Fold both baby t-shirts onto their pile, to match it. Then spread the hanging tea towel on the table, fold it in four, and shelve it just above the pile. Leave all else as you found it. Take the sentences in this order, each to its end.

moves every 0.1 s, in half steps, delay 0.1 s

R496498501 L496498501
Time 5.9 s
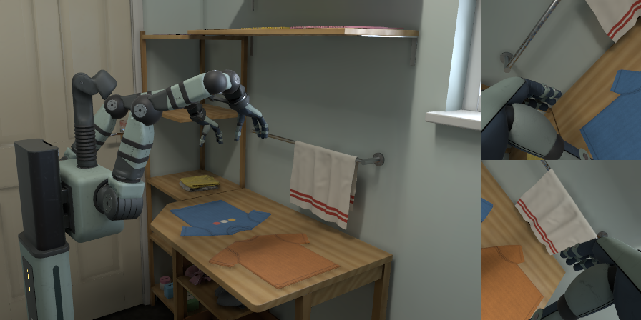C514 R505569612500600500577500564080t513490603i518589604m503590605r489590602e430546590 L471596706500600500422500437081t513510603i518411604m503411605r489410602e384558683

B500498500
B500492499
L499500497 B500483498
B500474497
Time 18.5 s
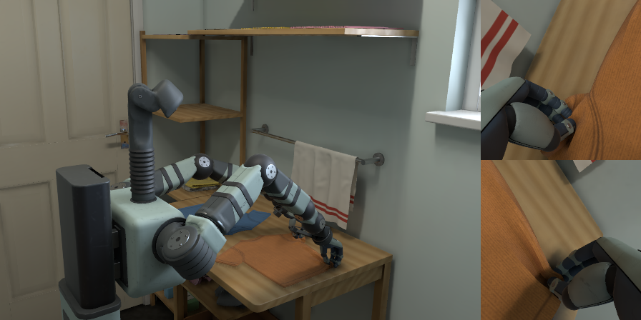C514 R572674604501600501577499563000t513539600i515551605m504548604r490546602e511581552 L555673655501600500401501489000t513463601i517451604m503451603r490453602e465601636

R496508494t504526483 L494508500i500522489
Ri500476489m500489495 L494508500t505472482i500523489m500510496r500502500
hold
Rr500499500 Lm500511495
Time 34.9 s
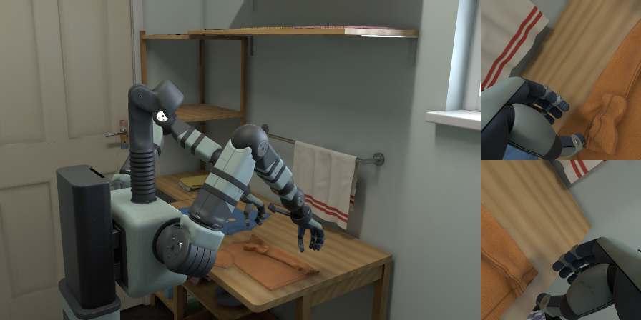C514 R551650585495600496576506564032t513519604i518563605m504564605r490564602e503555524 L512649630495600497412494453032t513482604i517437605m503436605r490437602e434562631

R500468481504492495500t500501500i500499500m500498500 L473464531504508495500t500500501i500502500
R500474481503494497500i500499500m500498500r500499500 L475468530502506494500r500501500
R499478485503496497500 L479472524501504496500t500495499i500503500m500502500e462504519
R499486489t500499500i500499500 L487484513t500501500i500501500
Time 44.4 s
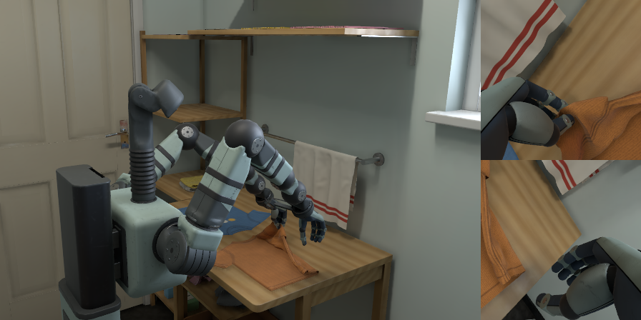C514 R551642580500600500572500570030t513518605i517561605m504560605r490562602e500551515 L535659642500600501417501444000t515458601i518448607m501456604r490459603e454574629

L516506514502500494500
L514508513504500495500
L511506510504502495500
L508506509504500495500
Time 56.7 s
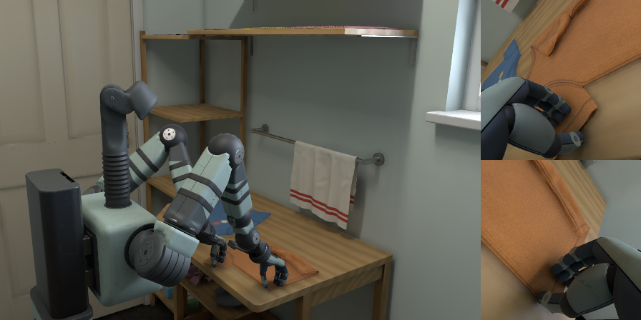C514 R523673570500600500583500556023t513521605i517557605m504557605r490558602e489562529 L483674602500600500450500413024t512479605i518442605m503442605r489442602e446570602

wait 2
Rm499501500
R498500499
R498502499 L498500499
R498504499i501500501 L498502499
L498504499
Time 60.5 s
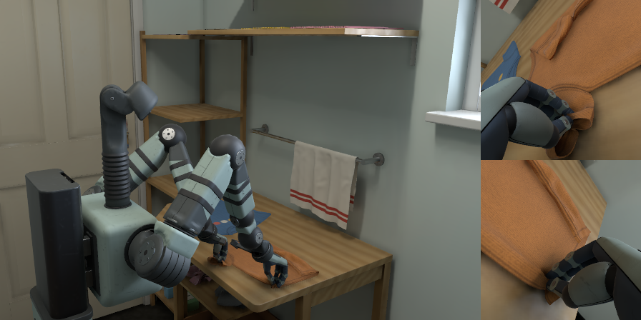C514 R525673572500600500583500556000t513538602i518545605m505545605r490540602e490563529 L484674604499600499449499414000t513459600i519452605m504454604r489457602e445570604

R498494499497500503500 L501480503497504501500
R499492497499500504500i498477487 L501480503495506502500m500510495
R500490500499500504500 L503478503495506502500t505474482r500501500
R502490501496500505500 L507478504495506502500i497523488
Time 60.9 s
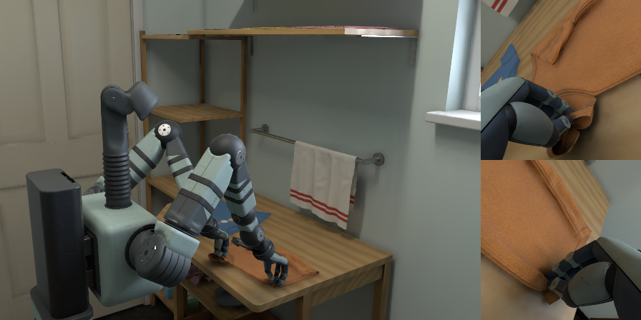C514 R525672572497600498583504556000t512538602i518545605m504545605r490540602e490562527 L484670605498600497446496416000t513458600i519451605m503454604r489457602e441568607

R501490503496500505500 L508478507495506502500
R502490501496500505500 L509476510494506504500i497524488
R504490501496500507500 L511476510494510506500m503509496
R505490504495502509500 L515476512491514508500
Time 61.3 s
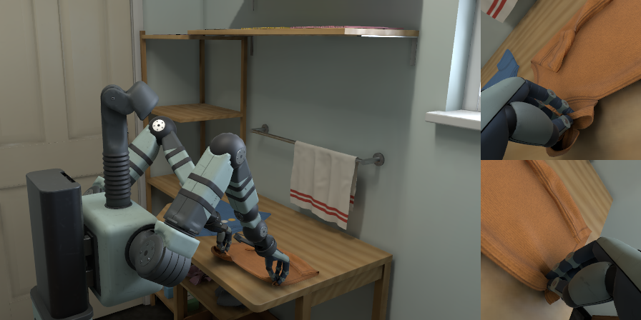C514 R525671572493600495582508556000t512538602i518545605m503545605r490540602e490561526 L486665606495600493443492418000t513458600i519451605m501456604r489458602e436565611

R507490504492502512500 L524474517490518509500t505474482r500501500
R510490508491500514500 L532470524488518511500m500510495
R512490508491500514500m501488494 L539472528488520511500
R513492506491500514500 L542474531488520511500t505473482
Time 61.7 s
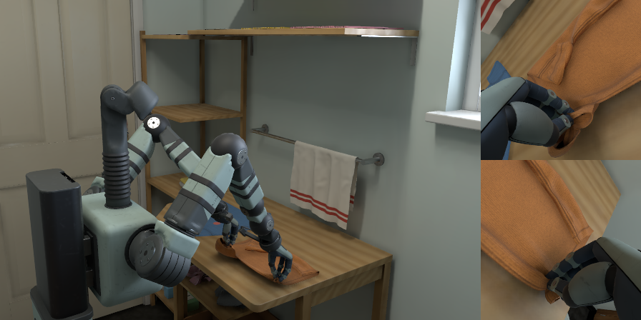C514 R527668573485598490581518555000t512539602i518545605m503545605r490540602e491562525 L491659609487598487434482427000t514458600i519451606m503455604r489459603e431565616

R514494507491500514500 L540480531488522511500i497525487m503509495
R512496508491500514500 L539486528488520511500
R512498508492500512500 L538496526490518511500t505473481r500501500
R510500508492500510500 L536502523492516512500i497526487m502510495
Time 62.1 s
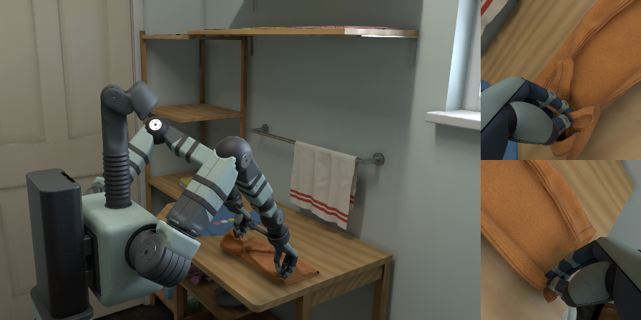C514 R529667575475595483579530554000t513539602i518545605m507546605r490540602e494564525 L500655616477595481426470440000t513457601i519451606m502456604r489459602e432568619

R510500508492500510500 L535508521494516511500
R510502508492500510500 L533510520494516511500
R511502506494500511500 L531512521492516510500m501511494
R511502506494500511500 L530512519492514510500
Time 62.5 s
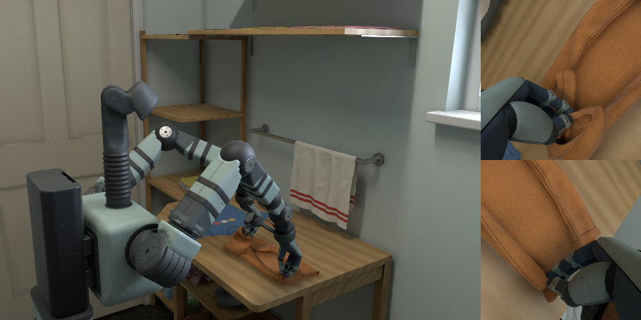C514 R532667576468592478576539552000t513539602i518545605m507546605r490540602e496567528 L507656621466592480422461451000t514457601i519451606m503456605r489460602e440573617

R509504505492500510500 L525514515495512509500
R507504504493500508500 L521514513495512509500i497527486
R505502504496500507500 L517514512496510507500
R503504503496500507500 L516514510497508508500
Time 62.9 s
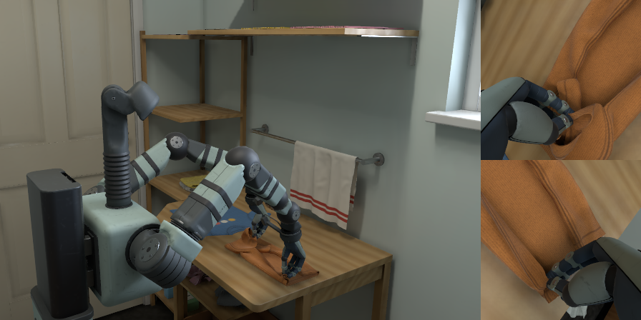C514 R534668578461588473573547550000t513539602i518545605m507546606r490540602e499571530 L513659625458588479421453461000t513457601i519451606m502456604r489460602e448580614

R503504503496500507500 L514514509497506508500
R503504503496500505500 L512516508498506506500
R503504503496500505500 L510516508498506506500
R502504501496500505500 L507514504498506506500
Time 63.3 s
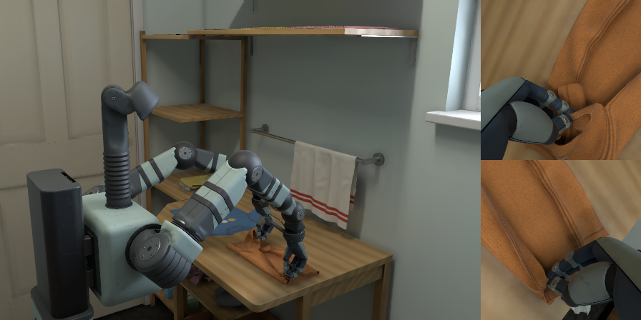C514 R535669578457586471571552548000t513539602i518545605m507546606r490540602e500574532 L516662627452585479422448465000t513457601i519451606m502456604r489460602e454587611

R502504501496500505500 L506514502498506506500
R502502501497500503500 L505514504497504503500
R502502501497500503500 L503514503497504503500
R500502500497500503500 L499510502499504504500
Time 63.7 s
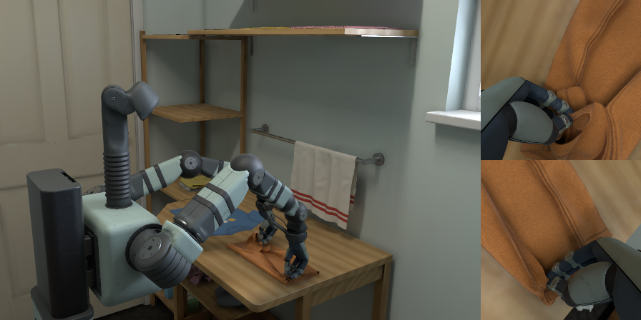C514 R535670579454583468569556547000t513539602i518545605m507546606r490540602e501576533 L518666628448583480423444470000t513457601i519451606m502456604r489460602e458593609

R498502499 L499504497
R498500499
hold
hold
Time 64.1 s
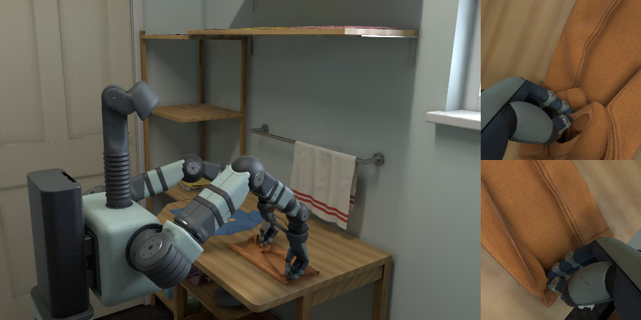C514 R536670579453582467568557546000t513539602i518545605m507546606r490540602e502577534 L519667628446582480423442472000t513457601i519451606m502456604r489460602e459596608

hold
hold
L496500501
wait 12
R502498501504500495500t505530480i497478488m497488493 L501498503501498496500t505474482i497526487
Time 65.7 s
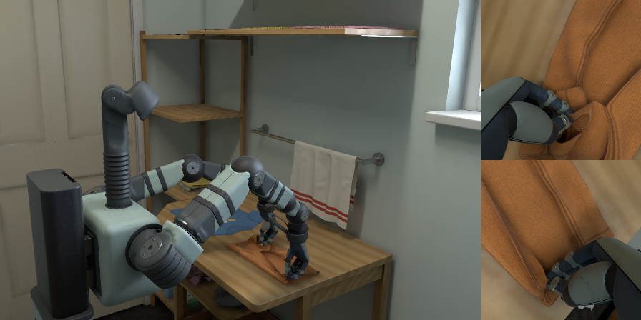C514 R536670579453582467568557546000t513539602i518545605m507546606r490540602e502578534 L519668628446582480423442472000t513457601i519451606m502456604r489460602e459595608

R505496504507500492500t503520489i498484493m497491495r500502500 L504498506503498491500t503483491i498519492m502506497r500498500
R507496504508500490500t501501499i499498498m498499498r500507500 L506498506504498489500t500503500i499506497m501498499r500493500
R507496504508500488500t501493503i499502500m501501500r500507500 L506498506504498489500t500510503i499503499m501497501
R507498504508500488500t501488503i500506500m501505500r500507500 L508498507504498489500t500515504i501499499m501494501r500493500
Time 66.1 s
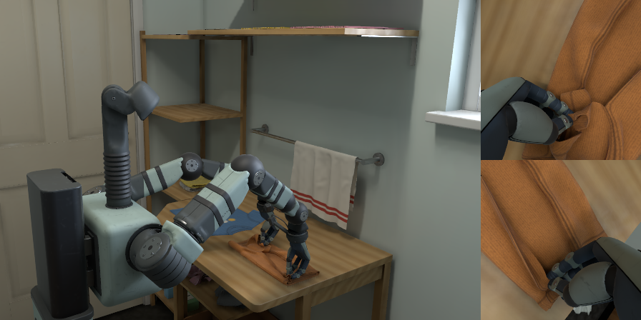C514 R537670580457585471570552548000t511539602i518545605m503546605r490542602e501576533 L520668629450585481421447470000t512458601i517451606m502455605r489458602e458594610

R507498504508500490500t502489503i500502500m500502500 L509496505504500489500t501514504i500502499m502497500
R507496504508500490500t501491501i500505500m500505500r500505500 L506496506506498489500t500512502i500497500m501495500r500495500
R507496504508500488500t500498500i500501500m500501500r500502500 L506496506506498489500t500502500i500499500m500499500r500498500
R507496504508500488500t500497500i500504500m500504500r500505500 L506496506504498489500t500502499i500496500m500497500r500495500
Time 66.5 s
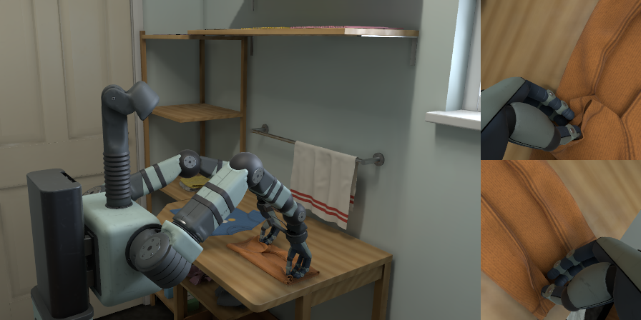C514 R539670581464590476574544551009t513528605i518550605m503549605r490549602e501575532 L523667631457589483417454467010t513473605i518451605m504450605r489451602e456592612

R505496504506500487500t500500499i500501500m500501500r500502500 L506496506504498489500t500499499i500498500m500499500r500498500
R507496504506500487500t500496500i500504500m500504500r500505500 L506496506505498487500t500503500i500495500m500496500r500495500
R507494504508500488500t500499500i500501500m500501500r500501500 L507494504505500487500t500501500i500498500m500498500r500499500
R508490503508498488500t500496500i500504500m500504500r500504500 L506490506507498486500t500504500i500496500m500496500r500496500
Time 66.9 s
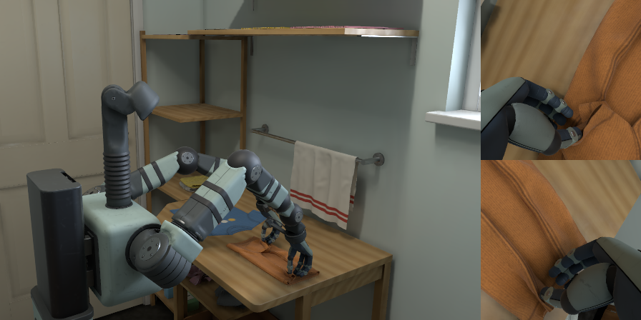C514 R541670583472594481578534553014t513526604i518553605m503552605r490553602e500573532 L525667633465593486414462465014t513474604i518448605m504447605r489447602e454590614

R508484503508496488500t500499500i500501500m500502500r500501500 L504486508508498484500t500501500i500499500m500499500r500499500
R510478501508496488500t500496500i500505500m500505500r500505500 L502480511508496484500t500505500i500496500m500496500r500495500e482490521
R510472501510496489500t500499500i500501500m500501500r500501500 L502474513506496483500t500502500i500499500m500499500r500499500
R509470499511496487500t500496500i500504500m500504500r500504500 L498472512508498484500t500505500i500495500m500495500r500496500
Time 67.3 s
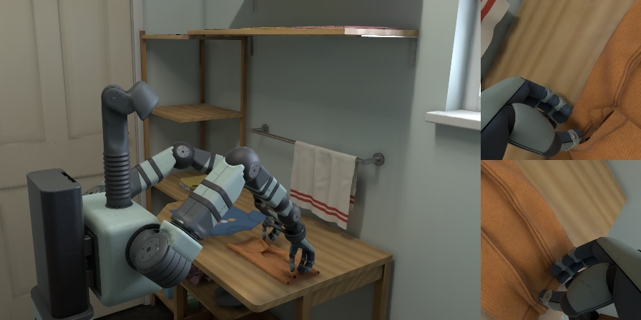C514 R544667584481597486579524556020t513523604i518556605m503556605r490556602e498570530 L527664635476597490411474462020t513477604i518444605m503444605r489444602e450587618

R506468494509494486500t500495500i500504500m500504500r500505500 L494468511508498484500t500505500i500495500m500495500r500496500
R503468491506494489500 L490466511507498486500t500504500
R501470490504494493500i500503500 L487468513503500491500
R500472487506494496500m500501500 L483468513503500492500r500499500
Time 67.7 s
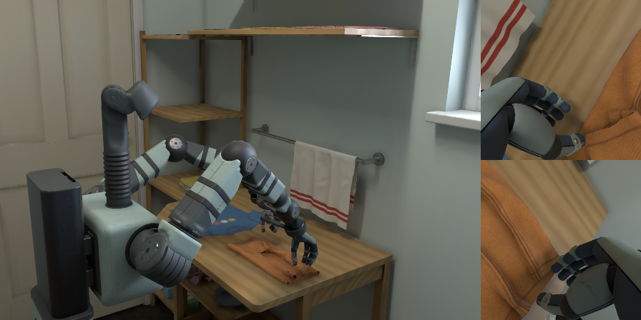C514 R546661583489599492579514560028t512519604i518560605m503560605r490561602e496566526 L527659638487599494410485459029t512482604i518440605m503440605r489440602e444582622

R500472483506494496500 L478466514503500492500
R496470480506494494500 L474462514503500492500
R495470477504494493500 L469462517502500494500
R494472475504494495500 L463460517504500495500
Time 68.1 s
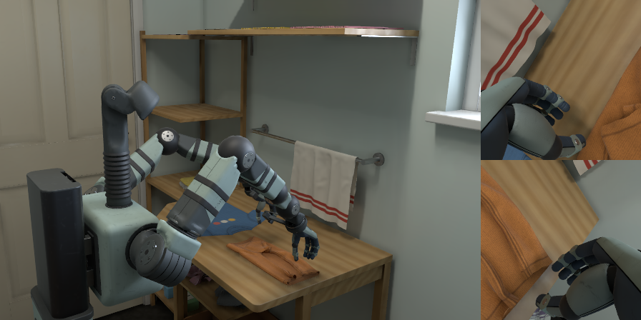C514 R546656581493600495576508564031t512517604i518562605m503561605r490562602e495562521 L523652641493600496409492459032t512483604i518438605m503438605r489438602e437576625

R493472472504492495500 L460458518504500493500
R490470467506492496500 L458456517503500492500
R490470469506494496500 L456458517502500494500
R493480478 L471472509
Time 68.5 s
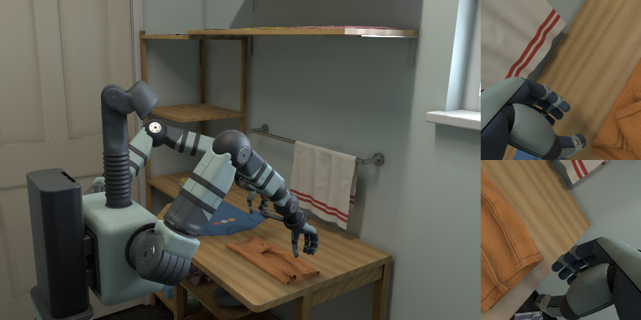C514 R545649575498600499573502569032t512517604i518562605m503561605r490563602e492557513 L515642645498600499409498459032t512483604i518438605m503438605r489438602e426571628

L489490502
L500500500500500500500
hold
hold
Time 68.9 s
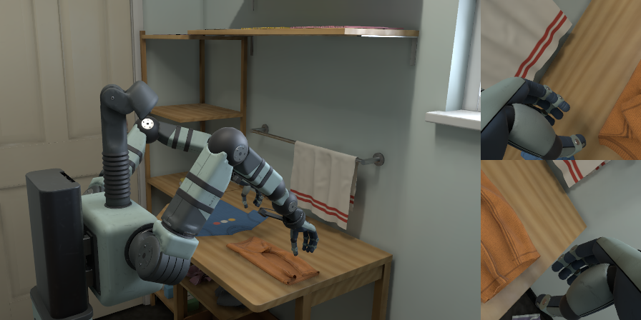C514 R544646572499600500572500569032t512517604i518562605m503561605r490563602e491555510 L511639647500600500409500459032t512483604i518438605m503438605r489438602e422569628

R496498499501500498500
L497496497
hold
L499498497
